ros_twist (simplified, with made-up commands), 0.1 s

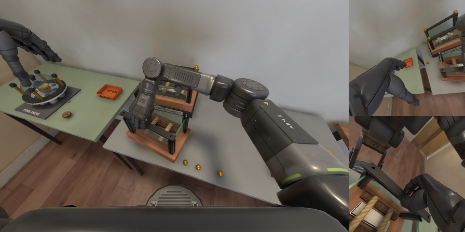R 363 122 226, 2 13 -99, -92 40 3, 21, tips 15 28 124, 21 65 125, 4 64 125, -12 58 122, -28 61 109. L 372 359 472, 0 0 -100, -100 0 0, 96, tips 15 12 123, 21 -106 124, 4 -106 125, -13 -107 122, -28 -104 102. Base. Head 0 51. Camera 70 3 649, 62 0 -79, 0 -100 0

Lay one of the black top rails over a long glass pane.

right_twist: {linear: {x: -0.001, y: 0.003, z: -0.018}, angular: {x: 0.00, y: 0.00, z: 0.00}}
right_gripper: {position: 0.007}
right_thumb: {thumb_x: 0.000, thumb_y: 0.000, thumb_z: 0.000}
right_index: {index_x: 0.000, index_y: 0.000, index_z: 0.000}
right_middle: {middle_x: 0.000, middle_y: 0.000, middle_z: 0.000}
right_ring: {ring_x: 0.000, ring_y: 0.000, ring_z: 0.000}
right_little: {little_x: 0.000, little_y: 0.000, little_z: 0.000}
left_twist: {linear: {x: 0.000, y: 0.000, z: 0.000}, angular: {x: 0.00, y: 0.00, z: 0.00}}
left_gripper: {position: 0.096}
left_thumb: {thumb_x: 0.000, thumb_y: 0.000, thumb_z: 0.000}
left_index: {index_x: 0.000, index_y: 0.000, index_z: 0.000}
left_middle: {middle_x: 0.000, middle_y: 0.000, middle_z: 0.000}
left_ring: {ring_x: 0.000, ring_y: 0.000, ring_z: 0.000}
left_little: {little_x: 0.000, little_y: 0.000, little_z: 0.000}
cmd_vel: {linear: {x: 0.000, y: 0.000}, angular: {z: 0.00}}
head: {pan: 0.00, tilt: 0.00}
